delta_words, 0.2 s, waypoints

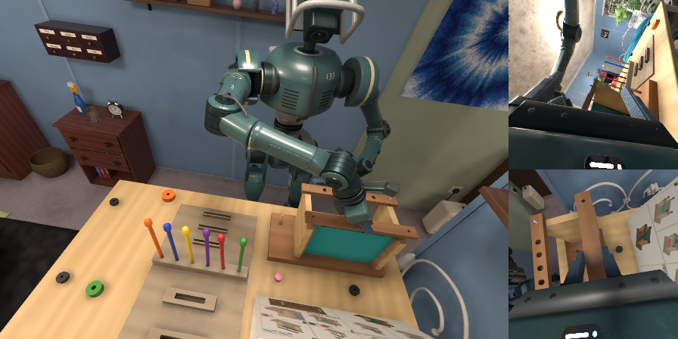R 336 489 339, 61 79 -7, -12 1 -99, 31. L 296 534 587, -88 -26 -39, -24 96 -10, 110. Base. Camera 719, 6 69 72, 100 -9 0

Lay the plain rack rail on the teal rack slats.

R down 3 tipaway 0 close 31 L right 0 B500500500
